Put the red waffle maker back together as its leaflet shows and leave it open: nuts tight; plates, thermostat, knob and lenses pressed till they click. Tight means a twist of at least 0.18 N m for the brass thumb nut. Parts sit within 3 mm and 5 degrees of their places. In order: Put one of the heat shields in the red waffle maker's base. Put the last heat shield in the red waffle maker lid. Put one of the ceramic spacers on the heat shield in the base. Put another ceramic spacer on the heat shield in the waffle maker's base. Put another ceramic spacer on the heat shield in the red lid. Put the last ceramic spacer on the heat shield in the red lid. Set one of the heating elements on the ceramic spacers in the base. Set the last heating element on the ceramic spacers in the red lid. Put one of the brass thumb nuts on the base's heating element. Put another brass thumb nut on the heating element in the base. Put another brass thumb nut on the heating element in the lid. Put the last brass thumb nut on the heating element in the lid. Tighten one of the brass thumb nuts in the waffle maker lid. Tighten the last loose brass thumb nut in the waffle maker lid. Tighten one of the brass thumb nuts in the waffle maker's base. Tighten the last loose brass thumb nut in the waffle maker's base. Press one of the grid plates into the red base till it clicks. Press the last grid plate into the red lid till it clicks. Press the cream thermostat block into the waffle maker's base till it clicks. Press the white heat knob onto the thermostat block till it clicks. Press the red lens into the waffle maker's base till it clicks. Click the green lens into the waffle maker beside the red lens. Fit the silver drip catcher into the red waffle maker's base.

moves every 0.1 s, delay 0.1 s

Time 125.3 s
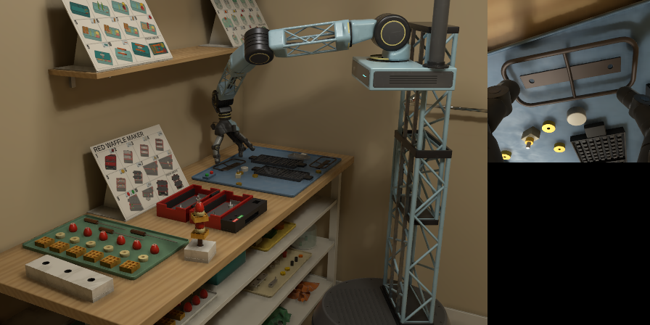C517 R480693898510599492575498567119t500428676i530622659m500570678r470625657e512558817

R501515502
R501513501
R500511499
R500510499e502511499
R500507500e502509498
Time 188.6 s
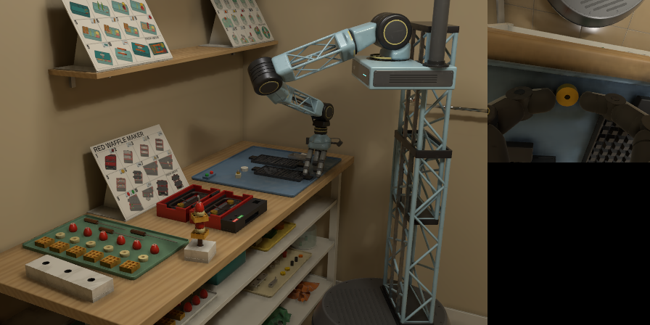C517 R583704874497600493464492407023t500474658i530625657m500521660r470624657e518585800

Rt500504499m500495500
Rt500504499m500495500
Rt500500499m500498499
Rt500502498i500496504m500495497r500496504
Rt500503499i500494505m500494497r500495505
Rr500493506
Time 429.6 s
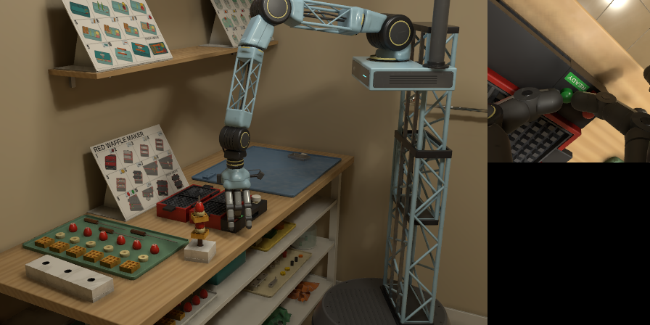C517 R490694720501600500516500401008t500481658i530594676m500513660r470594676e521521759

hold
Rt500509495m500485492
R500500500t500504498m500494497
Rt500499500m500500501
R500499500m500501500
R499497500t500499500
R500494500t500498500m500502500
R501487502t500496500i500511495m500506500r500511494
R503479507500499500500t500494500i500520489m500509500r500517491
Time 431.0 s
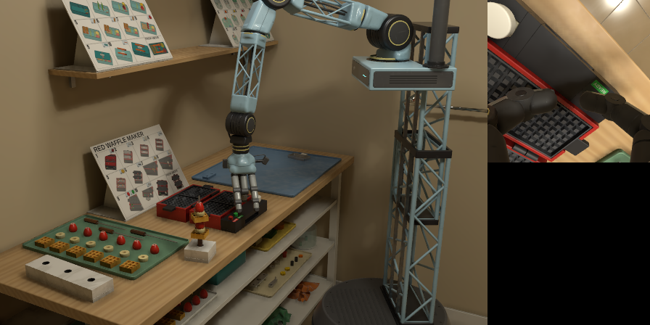C517 R497683738500600499522499402024t500475658i530620661m500522660r470621660e522505769

R525499561499494499500
R526499561499494499500
R525500561500494499500i500501499
R525501562500494499500
R525500561499495500500
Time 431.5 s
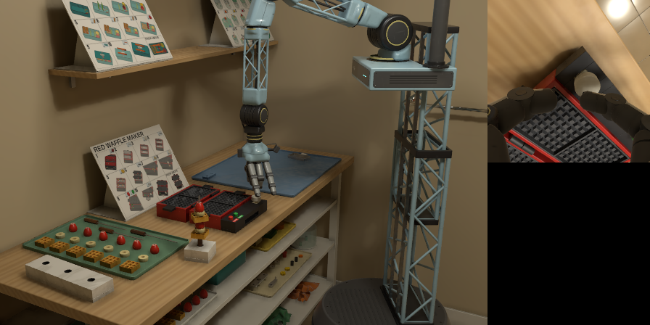C517 R510683769501600498533497405024t500475658i530624657m500522661r470625657e520500781

R525499561499495500500
R525499561500494499500
R525500561500494499500
R525501561499494499500
R526500561499494500500
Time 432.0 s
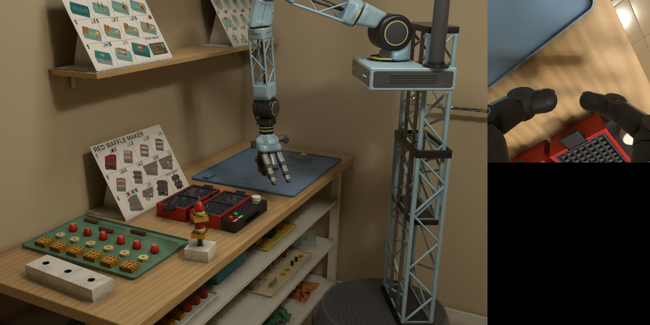C517 R523683800502600496542495409024t500475658i530624657m500522661r470625657e519500793

R526500561500495500500
R525500561500495499500
R525500561500494499500
R525500562499494499500
R526500561499494500500
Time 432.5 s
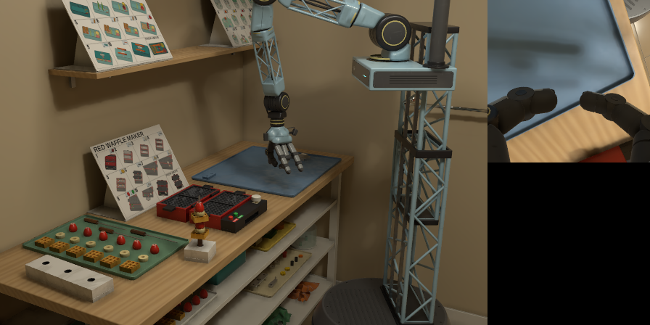C517 R536683831504600495551494414024t500475658i530624657m500522661r470625657e517504810

R525500561499495500500
R525500560500494499500
R525500561500494499500
R525500561500494499500
R526500561499495499500
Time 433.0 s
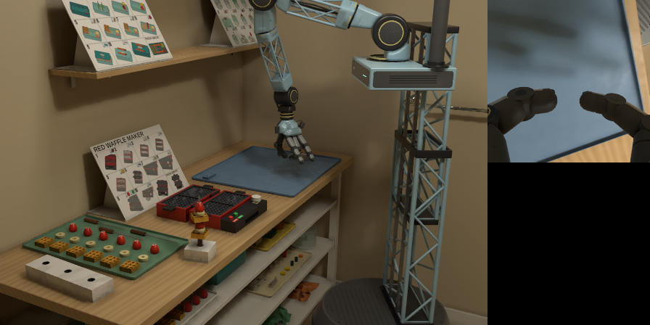C517 R549683862505600493560492420024t500475658i530624657m500522661r470625657e519508833

R526500561499495499500
R525499560499494500500
R524499560500494500500
R525500560500495499500
R526501561500495499500
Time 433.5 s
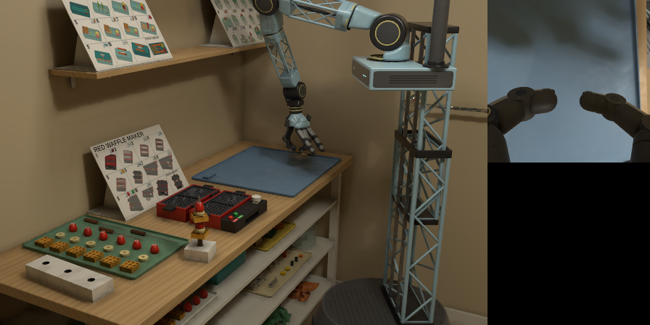C517 R562683893507599492568490427024t500475658i530624657m500522661r470625657e526514855

R525504560500494499500
R524508558500494500500
R521516551500495500500
R518524542500496500500
R510527524
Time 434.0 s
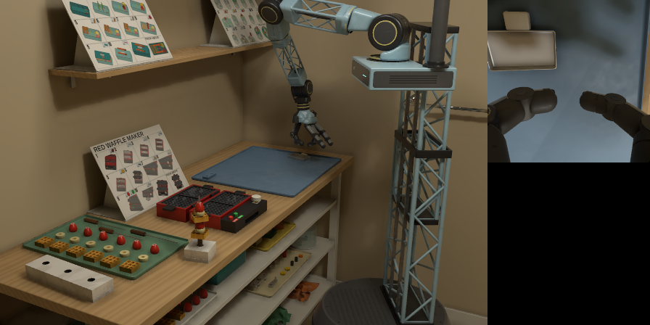C517 R575688922509599491574488434024t500475658i530624657m500522661r470625657e533527872

R504523509
R500513500
R499505499501500500500
R499500500
hold
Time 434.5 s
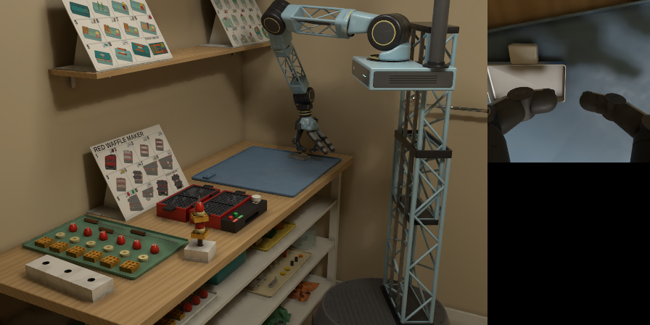C517 R576696926509599492575488435024t500475658i530624657m500522661r470625657e534533875

R500501499t500502500m500498500
R500508499500499500500t500505500m500494500
R500515499
R500519499500499500500t500504500m500494500
R500517500t500503500m500494500
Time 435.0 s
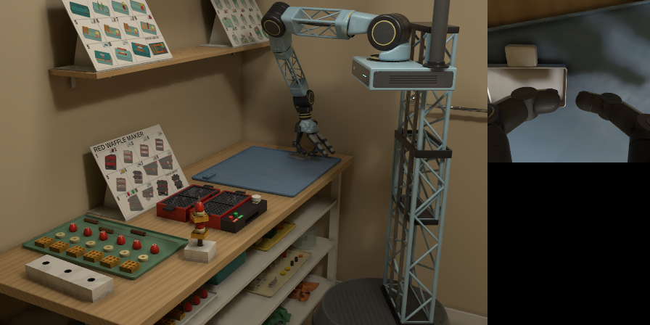C517 R576701926509599492576488436014t500480658i530624657m500517661r470625657e534537876

R500511500t500503500m500494500
Rt500504500m500494500
Rt500504500m500494500
Rt500505500
Rt500505499m500497499
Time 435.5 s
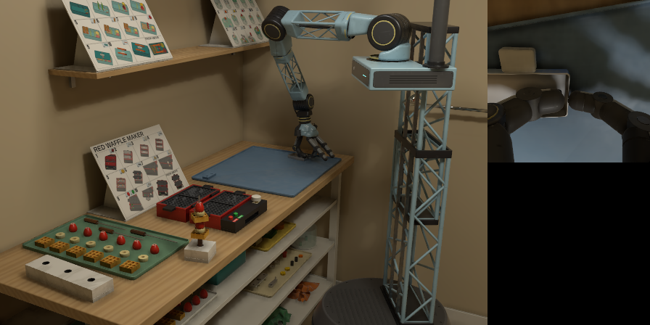C517 R576703926509599492576488436001t500484658i530624657m500508661r470625657e535540876

Rt500505499
Rt500500499m500498499
Rt500502498i500497502m500494497r500498501
Ri500495504r500497503
Ri500495504r500496503
Rr500493505
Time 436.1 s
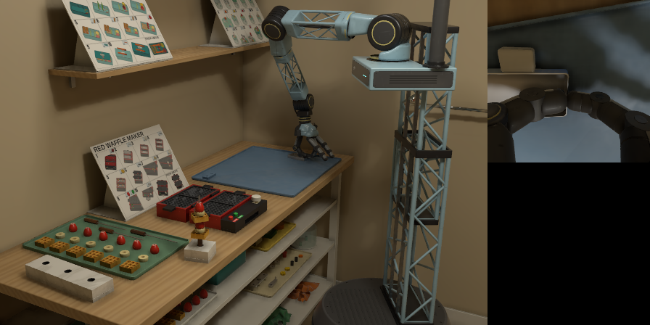C517 R576703926509599492576488436000t500486658i530621660m500506660r470622659e535539876

Rt500503498i500496503m500494497r500494505
R499500499t500504498i500495504r500493505
R494500493i500495504m500493497r500493505
R488500486t500505498i500495504m500492496r500494504
R483500480t500506497i500494504m500491495r500494504
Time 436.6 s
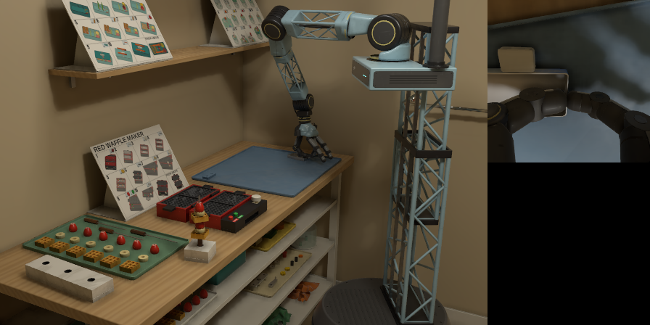C517 R575703924509599492576488436000t500486658i530615665m500506660r470612667e533539875

R480500477i500493505m500490495r500494504
R483500479t500507496i500493505m500489494r500494503
R487500484i500493504m500489493r500495503
R493500492t500508495i500494503m500488492r500495502
Ri500495503r500496502
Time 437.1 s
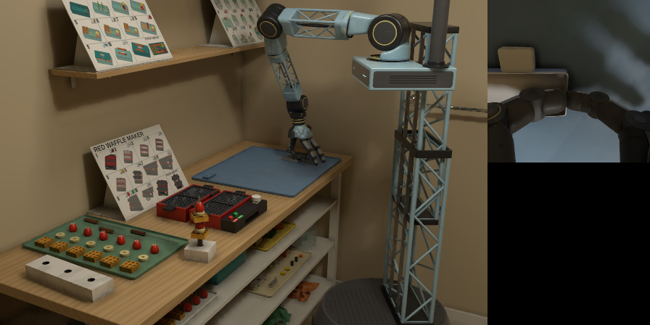C517 R567703915509599492576488436000t500486658i530604671m500506660r470604672e529537867

Rt500509495i500495503m500487492r500495502
Ri500495503m500486491r500496502
Ri500495502r500496502
hold
Ri500497501r500497502
